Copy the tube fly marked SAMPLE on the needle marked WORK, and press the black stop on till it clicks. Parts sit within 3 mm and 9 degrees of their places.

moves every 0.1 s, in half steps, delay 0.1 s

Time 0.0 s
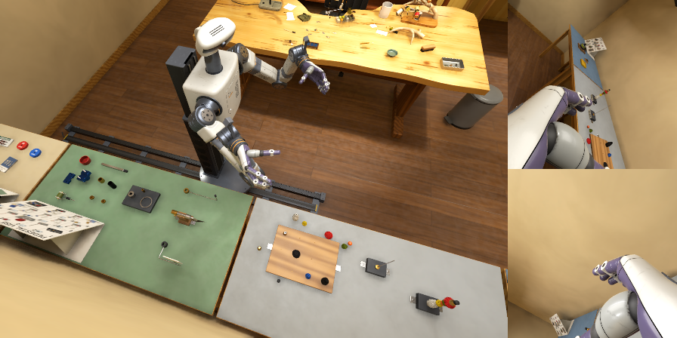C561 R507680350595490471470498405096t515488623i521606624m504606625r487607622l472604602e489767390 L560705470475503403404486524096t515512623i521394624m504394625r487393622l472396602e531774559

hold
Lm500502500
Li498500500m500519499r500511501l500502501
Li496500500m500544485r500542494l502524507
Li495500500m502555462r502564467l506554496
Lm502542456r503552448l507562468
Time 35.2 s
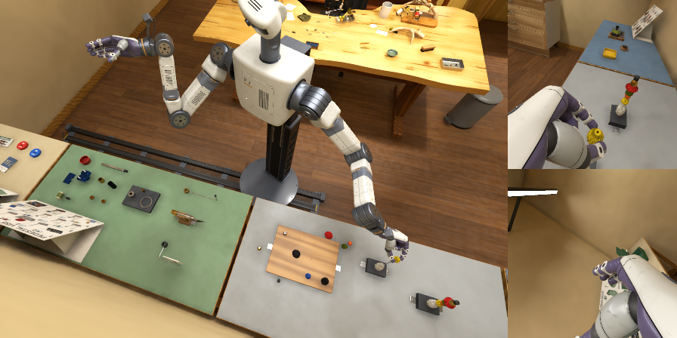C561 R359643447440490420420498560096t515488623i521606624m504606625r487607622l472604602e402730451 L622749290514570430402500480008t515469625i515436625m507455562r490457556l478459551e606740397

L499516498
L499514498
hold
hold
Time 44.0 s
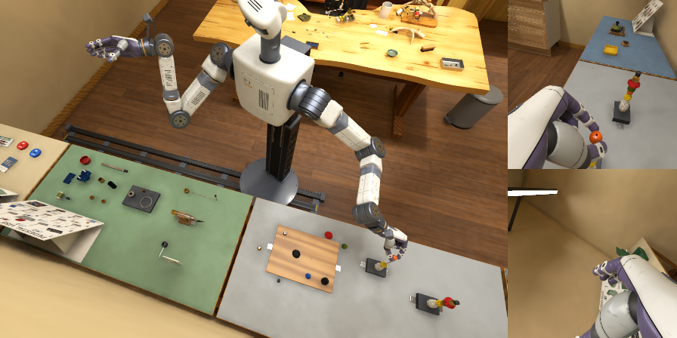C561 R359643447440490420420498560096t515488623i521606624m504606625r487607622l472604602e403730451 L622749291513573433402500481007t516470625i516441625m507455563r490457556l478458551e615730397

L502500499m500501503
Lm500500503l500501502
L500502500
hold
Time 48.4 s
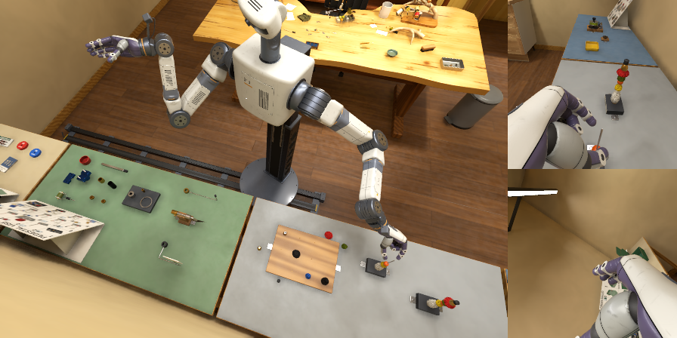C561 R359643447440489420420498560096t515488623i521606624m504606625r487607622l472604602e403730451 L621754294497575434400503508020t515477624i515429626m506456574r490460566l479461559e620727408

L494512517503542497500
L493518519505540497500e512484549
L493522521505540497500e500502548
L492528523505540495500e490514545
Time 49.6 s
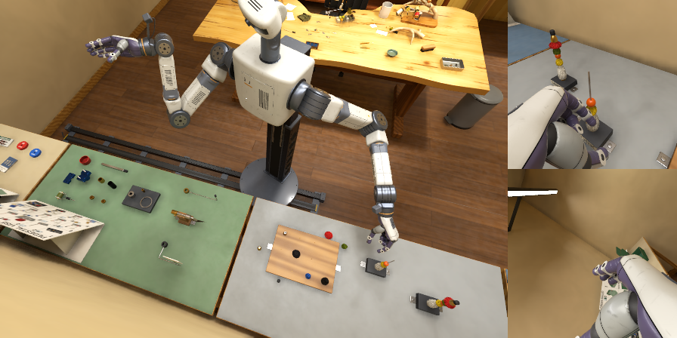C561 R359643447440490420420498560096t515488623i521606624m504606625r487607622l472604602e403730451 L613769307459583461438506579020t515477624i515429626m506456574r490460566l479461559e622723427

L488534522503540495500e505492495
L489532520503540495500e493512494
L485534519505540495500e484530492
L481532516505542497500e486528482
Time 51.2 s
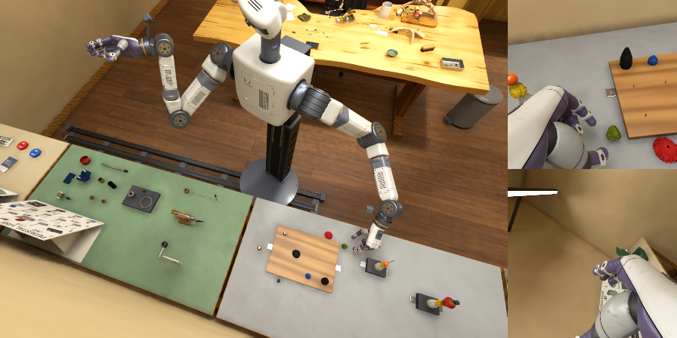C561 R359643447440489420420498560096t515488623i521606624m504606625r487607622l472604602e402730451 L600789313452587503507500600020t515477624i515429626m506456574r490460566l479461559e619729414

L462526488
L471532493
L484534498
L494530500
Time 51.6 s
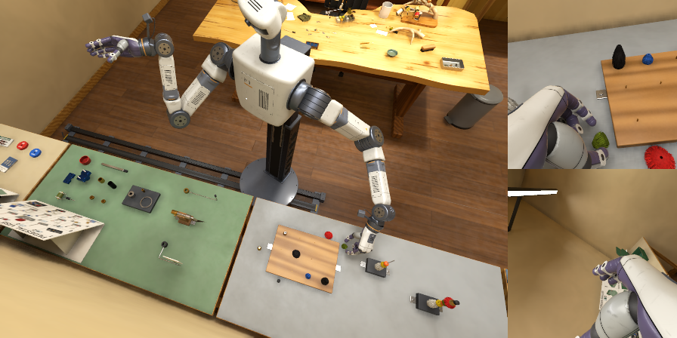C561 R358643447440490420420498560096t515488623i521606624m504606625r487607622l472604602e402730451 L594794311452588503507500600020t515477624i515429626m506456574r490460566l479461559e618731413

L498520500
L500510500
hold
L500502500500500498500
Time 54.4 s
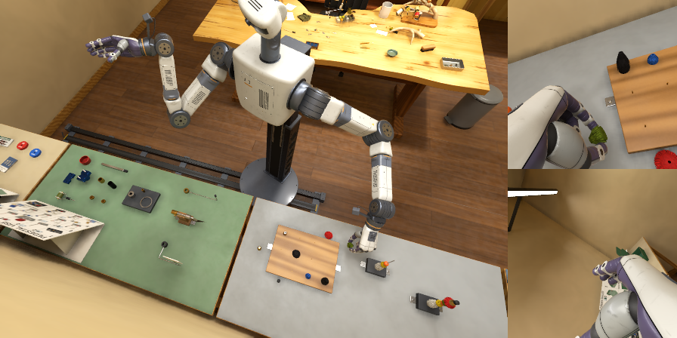C561 R359643447440489420420498560096t515488623i521606624m504606625r487607622l472604602e403730451 L596783310474596501508501600009t516472624i515438625m507456566r490459559l479459554e624722413

L509464488494500459500t500493499i501507498
L510466486496502460500t500494499i501506498r500500499
L510466486494502459500e493510488
L512466487494502459500e488518489
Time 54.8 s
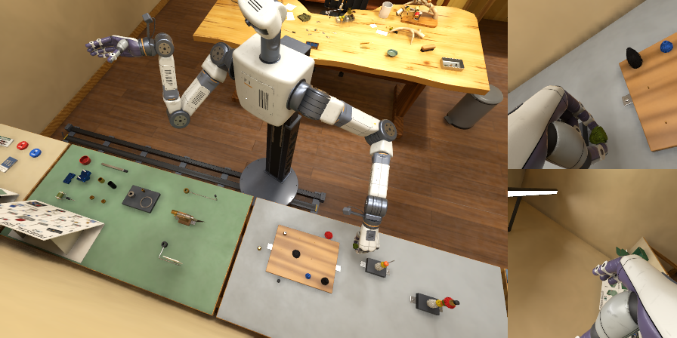C561 R359643447440490421420498560096t515488623i521606624m504606625r487607622l472604602e402730451 L599776307502600498510502600010t516472625i515438626m507456566r490459559l479459554e625719411

L512466487494500459500t500493498
L512468487496500460500
L512468487496502460500t500494499
L512468487496502460500
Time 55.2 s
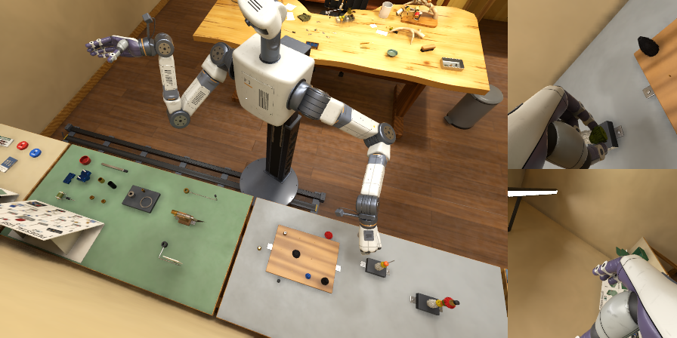C561 R359643447440490421420498560096t515488623i521606624m504606625r487607622l472604602e402730451 L602769304529595494511503599009t516472624i516438626m507456566r490459559l479459554e624721408

L510470486494502459500m500500501r500500501
L510470486494500459500
L512470487494500459500
L514470487496500458500
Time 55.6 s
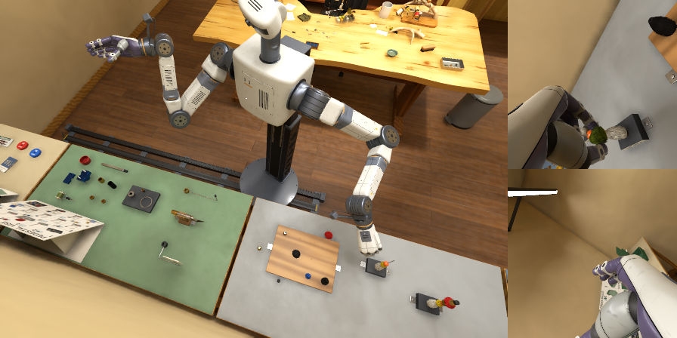C561 R359643447440490421420498560096t515488623i521606624m504606625r487607622l472604602e402730451 L606762301555583491512503599010t516472625i516438625m507456567r490459560l479459554e624718402

L514472487496502460500e503472464
L512470485494502459500
L512472487494502459500
L514472485496500460500
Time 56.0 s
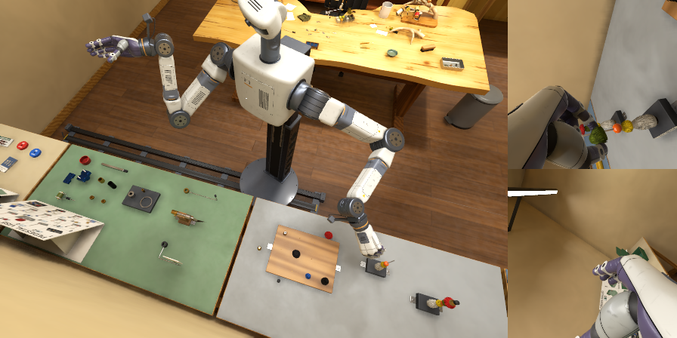C561 R359643447440490420420498560096t515488623i521606624m504606625r487607622l472604602e402730451 L609756299576564487514503599010t516472625i516438625m507456567r490459560l479459554e625713396

L516476486496500460500
L517482484494502459500
L519488484494502459500e493472461
L521492481496500460500e493468457
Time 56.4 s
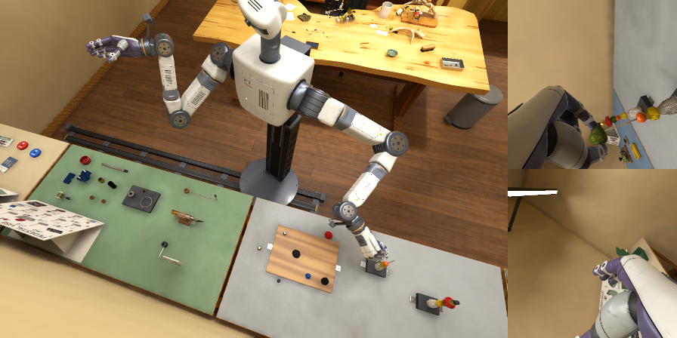C561 R359643447440490420420498560096t515488623i521606624m504606625r487607622l472604602e402730451 L614750295592536485516502599010t516472625i516438625m507456567r490459560l479459554e624707387

L526498478496500460500
L529508474495502462500
L526512478496502468500
L521510483497500479500
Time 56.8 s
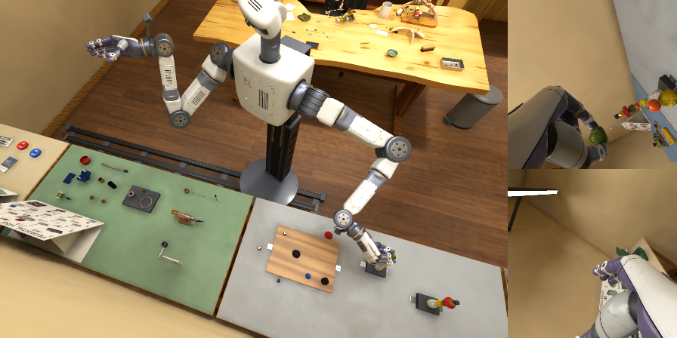C561 R358643447440490420420498560096t515488623i521606624m504606625r487607622l472604602e403730451 L619749291598513484516500599010t516472625i516438625m507456567r490459560l479459554e622703380

L513506489499500487500
hold
L502502500
hold
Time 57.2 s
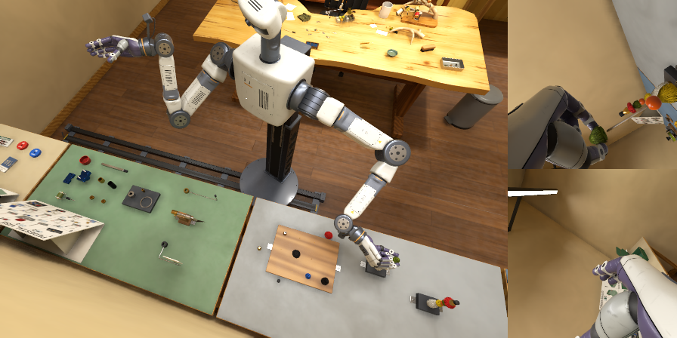C561 R359643447440490420420498560096t515488623i521606624m504606625r487607622l472604602e403730451 L621750289599505484516500599010t516472625i516438625m507456567r490459560l479459554e621703377

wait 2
L500502500503500505500e502490499
L500502500503500511500
L500502500505500512500t501494498
L500504500504500509500
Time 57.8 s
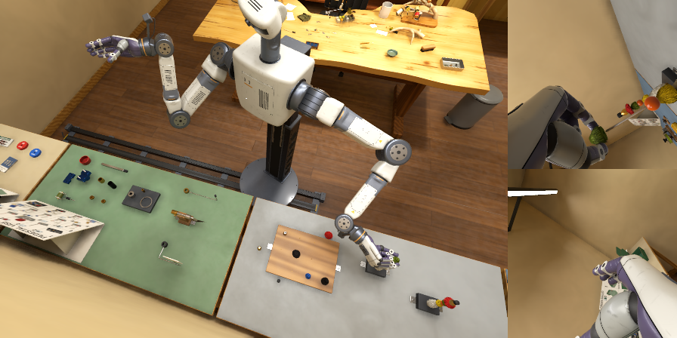C561 R359643447440490420420498560096t515488623i521606624m504606625r487607622l472604602e403730451 L621750289598509484517499599010t516472625i516438625m507456567r490459560l479459554e621702377

L500506500503500505500
L500510500
L500508498
hold
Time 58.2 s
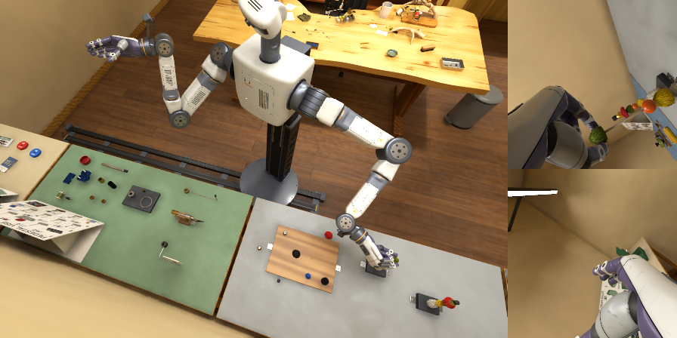C561 R359643447440490420420498560096t515488623i521606624m504606625r487607622l472604602e402730451 L621752289598513484516498599010t516472624i516438625m507456567r490459560l479459554e621702378

L500500500
hold
hold
L500512500
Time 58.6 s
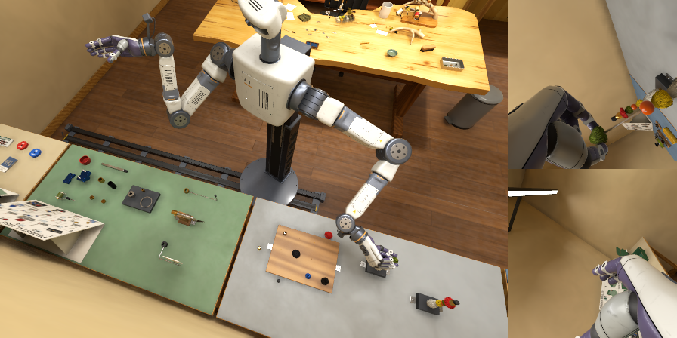C561 R359643447440490420420498560096t515488623i521606624m504606625r487607622l472604602e402730451 L621752289598513484517498599010t516472624i516438625m507456567r490459560l479459554e621702378

L500526500
L500544500
L500556500
L500554500e485538500
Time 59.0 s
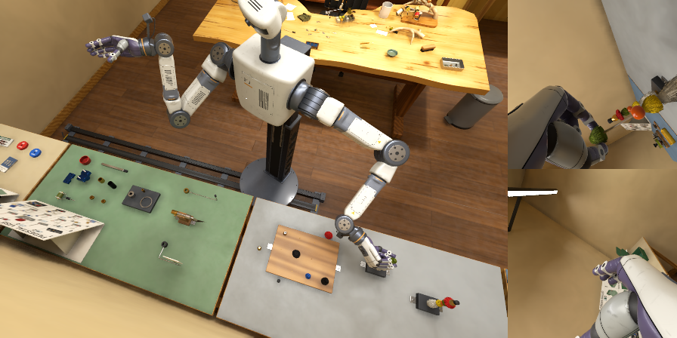C561 R359643447440490420420498560096t515488623i521606624m504606625r487607622l472604602e402730451 L621757289598513484516498599010t516472624i516438625m507456567r490459560l479459554e620705377

L500546500e487532501
L500530500
L500520500t500495499i500504499
L500510500t500498500i500501500
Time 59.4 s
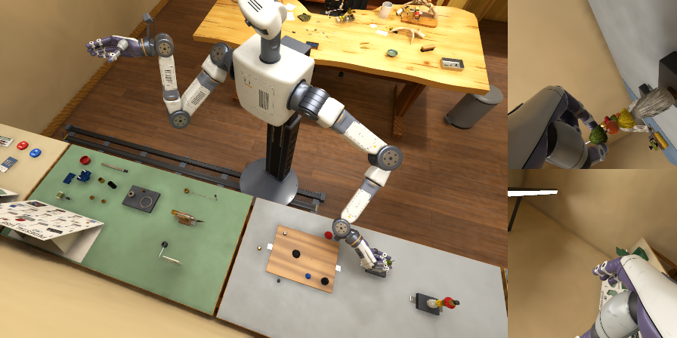C561 R359643447440490420420498560096t515488623i521606624m504606625r487607622l472604602e402730451 L621766289598513484516498599010t516472624i516438625m507456567r490459560l479459554e617712377

Lt500501500i500499500
Lt500503500i500497500
Lt500505500i500495500
Lt500507500i500492500m500500502r500500502l500501502
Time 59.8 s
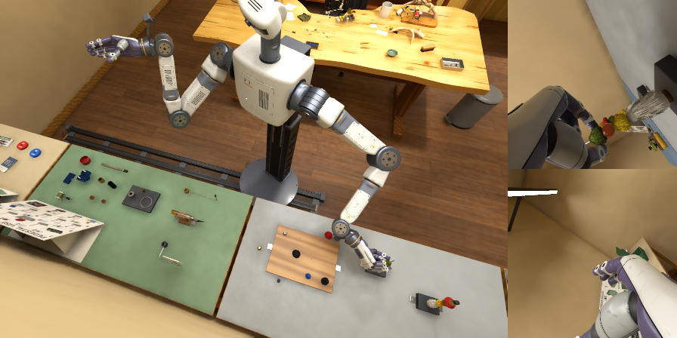C561 R359643447440490420420498560096t515488623i521606624m504606625r487607622l472604602e402730451 L621768289598513484516498599012t516473624i515436626m507456567r490459560l479459554e617713378

Lt500503500m500499503r500500503l500502503
Li500497500m499499503r500499503
Lt499499500m499501505r500500502l501501503
Lm500500502r500500502
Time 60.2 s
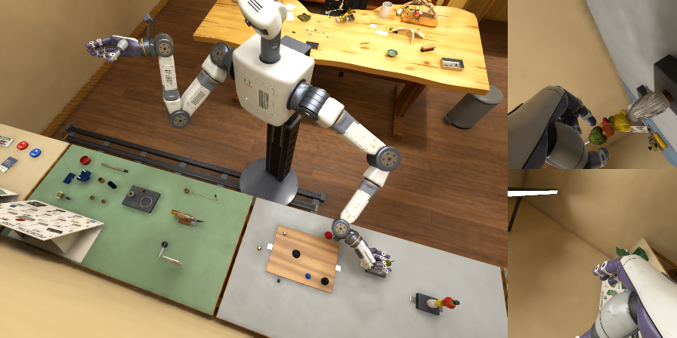C561 R359643447440490420420498560096t515488623i521606624m504606625r487607622l472604602e402730451 L621768289598513484517498599021t516478624i515429626m507455570r490459562l478461556e617713378

Lm500500502
Lm500500502r500500502l500500501
Lm500500502r500501501l500500501
Lm500501501r500501501
L500492500r500501501
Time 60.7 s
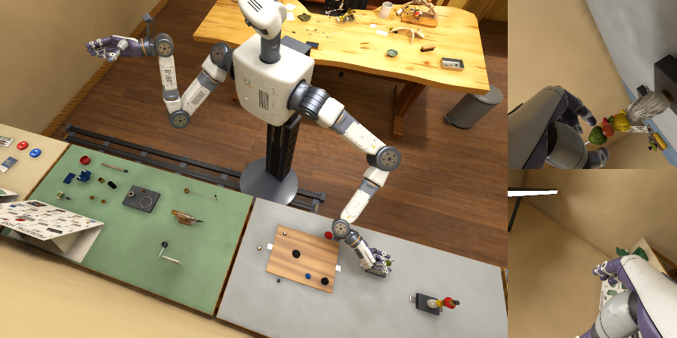C561 R359643447440490420420498560096t515488623i521606624m504606625r487607622l472604602e402730451 L621768289598513484517498599020t515478624i515429626m506456574r490459565l479461559e617713378

L498480500
L491460502
L481440503
L469428507
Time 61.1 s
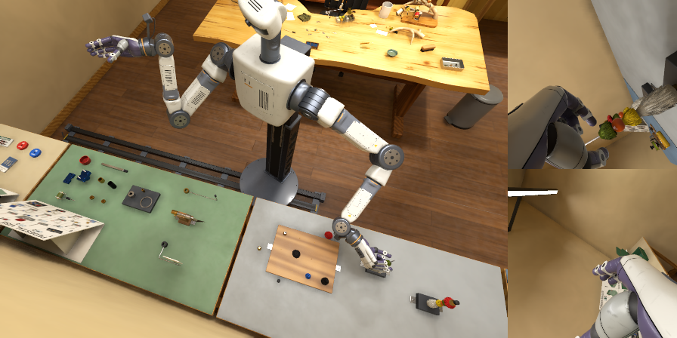C561 R359643447440490420420498560096t515488623i521606624m504606625r487607622l472604602e402730451 L620762289598513484517498599020t515478624i516429626m506457574r490460566l479461559e618710377

L459426506
L461440507e503468488
L472458505e501478490
L484474504
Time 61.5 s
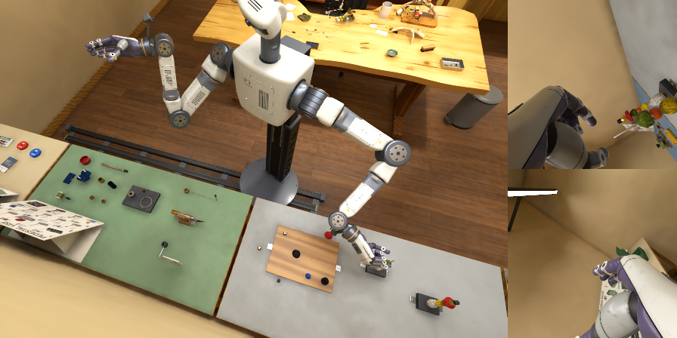C561 R358643447440490421420498560096t515488623i521606624m504606625r487607622l472604602e402730451 L613749290598514484517498599019t515478624i516429626m506457574r490460566l479461559e620702375

hold
hold
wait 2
Lt500503501i499495501
Lt500514502i499483502
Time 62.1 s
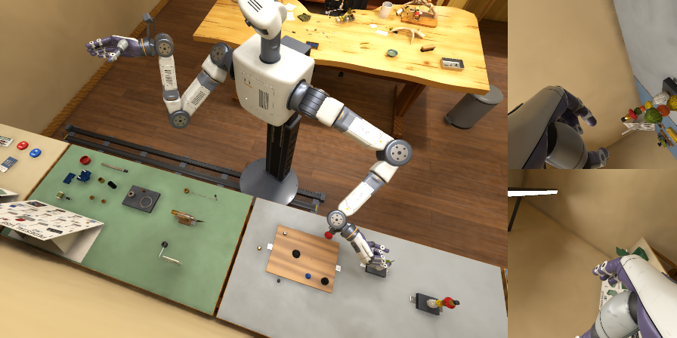C561 R359643447440490420420498560096t515488623i521606624m504606625r487607622l472604602e402730451 L612747291598513484517498599019t515478624i516429626m506457574r490460566l479461559e620700374

Lt500526501i499474500
Lt500529498i500474497
Lt501521496i501481496
hold
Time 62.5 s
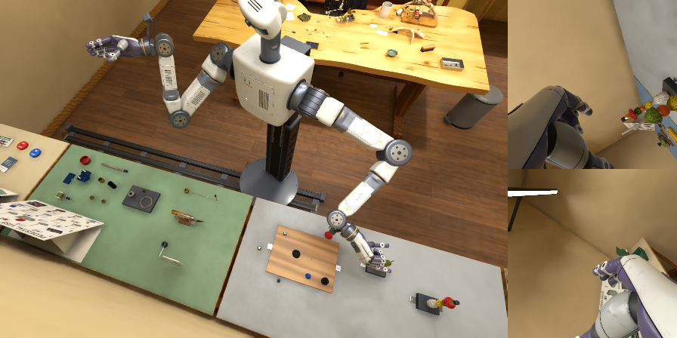C561 R359643447440490420420498560096t515488623i521606624m504606625r487607622l472604602e402730451 L612747291598513484517498599056t515501626i514404626m506457574r490460566l479461559e620700374

Lt500505499
hold
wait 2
L495504503497498505500t500496501i500502501
L490508508495494511500t500484501i500512502
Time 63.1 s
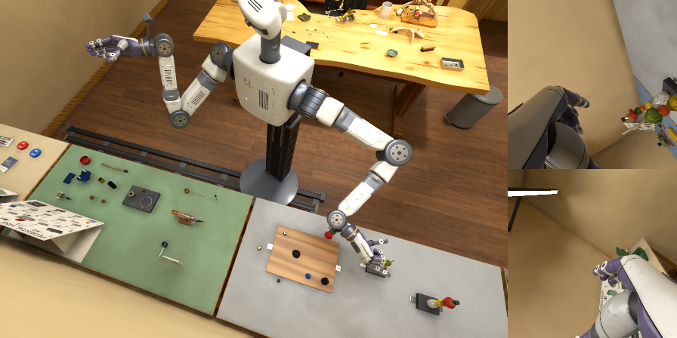C561 R359643447440490420420498560096t515488623i521606624m504606625r487607622l472604602e402730451 L612747291598513484517498599072t515512623i515394624m506457574r490460566l479461559e620700374

L484512514491490518500t500483499
L479516519488486524500t500486495i500513499
L476520523485484527500t500489489i499511492
L473522524484484531500t501489485i500512486
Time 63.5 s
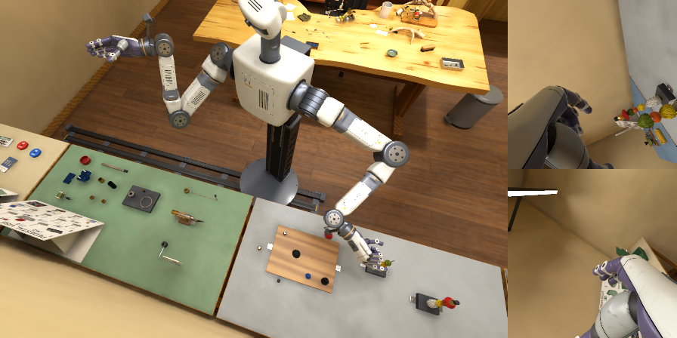C561 R359643447440490420420498560096t515488623i521606624m504606625r487607622l472604602e402730451 L609749293597524489510505599048t515495622i515407625m506457574r490460566l479461559e619705375

L473522526483482533500t500493493i500509491
L473520526482482530500t500495497i501504498m500500499r500500499l500499499
L473522526482482530500t499500498i500501497m500500501r500500501l500499500e487542517
L473524526484484531500t500498498i500501499m500499500r500500499
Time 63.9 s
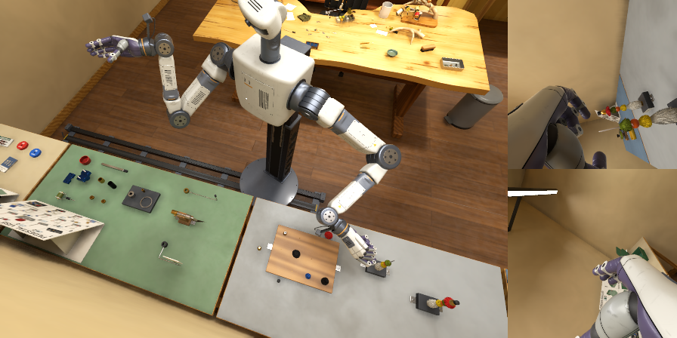C561 R359643447440490420420498560096t515488623i521606624m504606625r487607622l472604602e402730451 L603754299590543496496518598031t516485611i515420614m506457574r490460566l479461559e617715379

L475522526484482531500t500496498i500504498m500500497r500500497l501500498
L477522527484482531500t500502501i500499500m500500501r500499500l501500501
L475522526484482531500t500500501i500501499m500501500r500499500l501500500
L474522528484482531500t500502499i500497500m500500502r500500502l500500502
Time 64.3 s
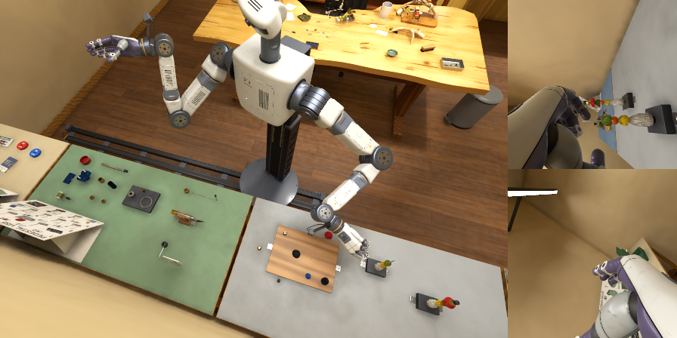C561 R359643447440490420420498560096t515488623i521606624m504606625r487607622l472604602e403730451 L597760304579561500479527594028t515482609i516423613m506457572r490460564l479461558e614723383

L474524528482482530500t500498498i500501500m500500499r500501500l500500499
L477524527482482530500t500495498i500504500m500500497r500500497l500500497
L477524527484482531500t501495499i501506499r500500497e486536531
L476522529484484531500m500500497r500500497
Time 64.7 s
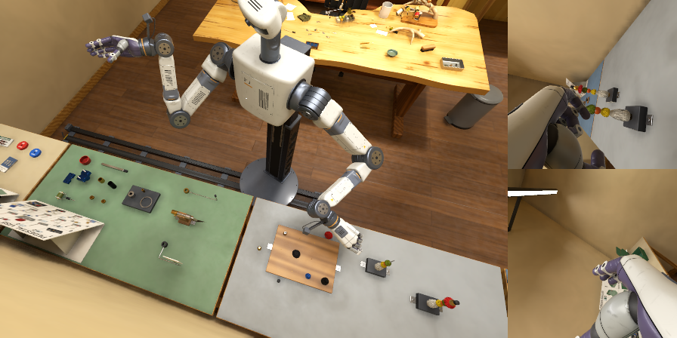C561 R359643447440490420420498560096t515488623i521606624m504606625r487607622l472604602e403730451 L591765310564577500461532587027t515482608i515423612m506457573r490460565l479461558e610732389

L476522529484484531500t500504499i500497495m500500503r500500502l500500502
L476524529484482531500l500500502
L476524529484482531500r500500502
L476526529484482531500r500500502l500500502
